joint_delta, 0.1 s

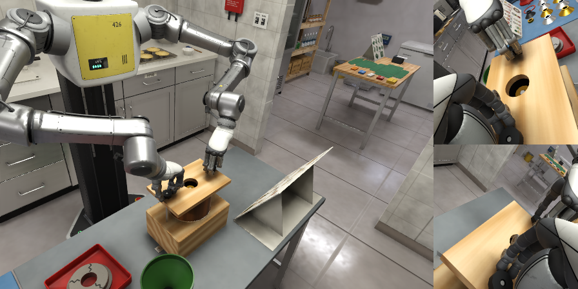R joints 66 50 -74 99 105 -53 -50, 601 -104 255, 2 0 -100, -19 98 -1, 33, tips 15 26 134, 26 75 135, 7 75 135, -11 44 71. L joints 61 54 -78 112 66 -40 10, 600 100 255, -1 1 -100, -42 91 2, 33, tips 15 -26 134, 26 -75 135, 7 -76 136, -11 -43 71. Torso joints 889. Base. Camera 1096 -488 865, -53 64 -56, 72 68 10

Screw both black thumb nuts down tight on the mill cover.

R519424532376593300221499t500500500i500500500r500500500 L395466578550220354862501t500500500i500500500m500500500r500500500 B500500500
